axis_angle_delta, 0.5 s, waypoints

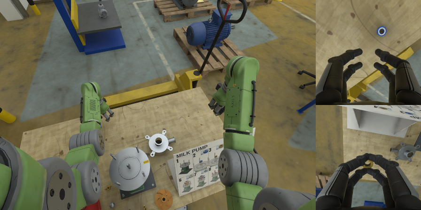R 504 -230 1065, 0 0 -100, -55 83 0, 0, tips 20 -3 146, 18 5 147, -18 0 145, -18 -6 147. L 538 380 839, -1 0 -100, 38 93 0, 27, tips 19 22 146, 18 -21 146, -18 -22 146, -18 22 146. Base. Head 6 56. Camera 112 9 1654, 55 5 -83, 10 -100 0

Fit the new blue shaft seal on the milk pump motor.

right position: -0.4 -0.1 0.2; rotation: 0.22 0.07 -0.97 0.5; thumb: -0.2 0.3 -0.1; index: 0.0 -0.6 -0.3; middle: 0.0 -0.2 -0.1; ring: 0.0 0.5 -0.2
left position: -0.3 0.0 0.2; rotation: -0.14 -0.99 0.05 0.2; gripper: 2.8; thumb: 0.0 0.0 0.0; index: 0.0 0.0 0.0; middle: 0.0 0.0 0.0; ring: 0.0 -0.1 0.0
base: 0.3 0.1 -0.6
